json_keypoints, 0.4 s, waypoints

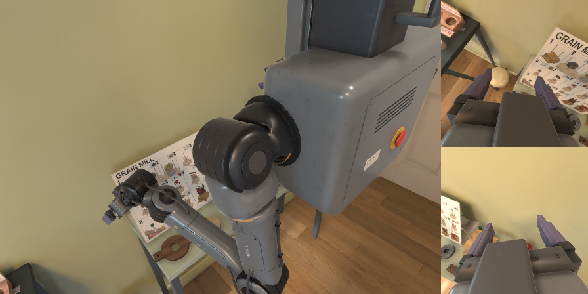R 557 -380 423, 84 29 -47, 45 -85 28, 94. L 441 384 286, 63 22 -74, 32 -95 -1, 94. Base. Camera -228 463 908, 65 -47 -59, -63 -77 -9
{"right": {"points": [456.7, -414.1, 479.5, 531.3, -331.3, 407.1, 582.7, -427.7, 439.6]}, "left": {"points": [365.1, 357.4, 374.6, 459.7, 330.1, 285.4, 422.7, 437.9, 286.0]}, "base": [0.0, 0.0, 0.000]}

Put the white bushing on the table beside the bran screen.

{"right": {"points": [453.3, -396.9, 461.3, 554.0, -331.9, 404.1, 577.7, -437.8, 439.0]}, "left": {"points": [365.1, 357.2, 374.5, 459.8, 330.1, 285.4, 422.9, 437.9, 286.2]}}
